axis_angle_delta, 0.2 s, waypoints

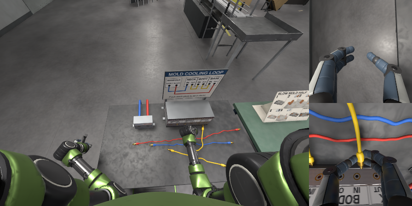R 412 -284 60, 23 4 -97, -13 99 1, 11, tips 0 -14 144, 12 14 146, -12 13 146. L 358 500 141, 47 47 -75, -11 -81 -58, 30, tips 0 24 145, 12 -23 147, -12 -23 147. Base. Camera 103 -3 977, 57 -3 -82, -6 -100 0

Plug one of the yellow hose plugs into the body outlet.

right position: 1.3 -5.3 0.0; rotation: 0.14 0.70 -0.70 9.3; gripper: 0.0; thumb: 0.0 2.7 -1.5; index: 0.0 -2.6 -1.3; middle: 0.0 -2.6 -1.3
left position: 0.0 0.0 0.0; gripper: 3.0; thumb: 0.0 0.0 0.0; index: 0.0 0.0 0.0; middle: 0.0 0.0 0.0
base: 0.0 0.0 0.0
